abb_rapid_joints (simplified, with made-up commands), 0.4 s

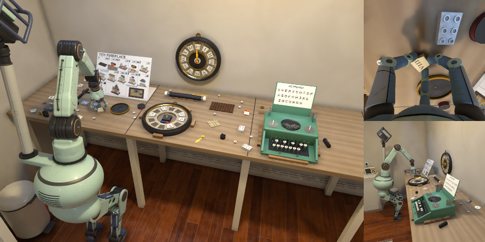R joints -14 25 109 -3 32 44, 440 124 803, 5 3 -100, 89 -46 3, 29, tips 0 -26 147, 13 8 144, -22 15 147. Torso joints 183. Base. Camera -909 -845 1858, 77 22 -60, 27 -96 -2
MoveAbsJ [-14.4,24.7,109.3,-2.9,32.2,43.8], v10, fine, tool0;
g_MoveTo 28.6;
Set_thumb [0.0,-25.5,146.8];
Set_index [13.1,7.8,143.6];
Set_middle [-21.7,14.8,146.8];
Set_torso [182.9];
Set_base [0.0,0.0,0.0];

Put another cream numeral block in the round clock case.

MoveAbsJ [-11.7,19.1,110.1,-2.1,37.0,46.9], v150, fine, tool0;
g_MoveTo 13.7;
Set_thumb [0.0,-18.8,144.9];
Set_index [13.0,7.7,143.6];
Set_middle [-15.6,6.4,143.9];
Set_base [0.1,0.1,0.0];
